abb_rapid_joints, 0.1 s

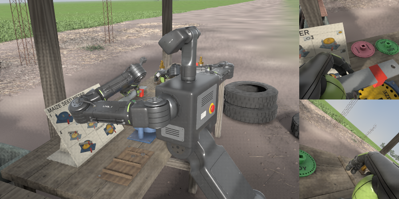R joints 110 94 -110 131 26 -71 80, 453 -455 188, 41 -24 -88, 76 -44 47, 61, tips 15 9 124, 24 84 126, 6 85 125, -10 40 66, -21 39 60. L joints 84 19 -63 133 56 -101 121, 360 -60 251, 4 -57 -82, -99 -12 4, 31, tips 15 -24 124, 24 -73 125, 6 -67 125, -10 -43 56, -22 -42 51. Torso joints 377. Base. Camera -461 993 714, 53 -77 -35, -83 -56 -2
T_ROB_R: MoveAbsJ [109.6,93.6,-109.7,131.2,25.5,-70.5,79.7], vmax, fine, tool0;
T_ROB_R: g_MoveTo 60.6;
T_ROB_R: Set_thumb [14.7,8.8,124.3];
T_ROB_R: Set_index [23.7,84.2,125.6];
T_ROB_R: Set_middle [6.5,84.6,125.5];
T_ROB_R: Set_ring [-9.9,40.3,66.1];
T_ROB_R: Set_little [-21.0,38.7,60.1];
T_ROB_L: MoveAbsJ [84.3,18.7,-63.1,133.1,55.7,-100.6,121.3], vmax, fine, tool0;
T_ROB_L: g_MoveTo 31.3;
T_ROB_L: Set_thumb [15.4,-23.6,123.9];
T_ROB_L: Set_index [23.6,-72.7,125.5];
T_ROB_L: Set_middle [5.8,-67.2,124.6];
T_ROB_L: Set_ring [-9.9,-43.1,55.5];
T_ROB_L: Set_little [-21.9,-42.0,50.6];
Set_torso [377.5];
Set_base [0.0,0.0,0.0];

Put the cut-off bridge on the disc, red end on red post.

T_ROB_R: MoveAbsJ [109.6,93.5,-109.6,131.3,25.6,-70.6,79.6], vmax, fine, tool0;
T_ROB_R: g_MoveTo 61.0;
T_ROB_R: Set_thumb [14.8,8.4,124.3];
T_ROB_R: Set_ring [-9.9,40.4,66.2];
T_ROB_R: Set_little [-20.7,38.7,60.0];
T_ROB_L: MoveAbsJ [86.7,11.0,-70.9,130.2,51.7,-99.5,128.8], vmax, fine, tool0;
T_ROB_L: g_MoveTo 16.4;
T_ROB_L: Set_thumb [22.0,-54.8,112.7];
T_ROB_L: Set_index [20.9,-51.2,119.0];
T_ROB_L: Set_middle [5.8,-56.8,120.4];
T_ROB_L: Set_ring [-10.1,-43.4,55.4];
T_ROB_L: Set_little [-21.2,-41.1,51.3];
Set_base [0.0,-0.2,0.0];
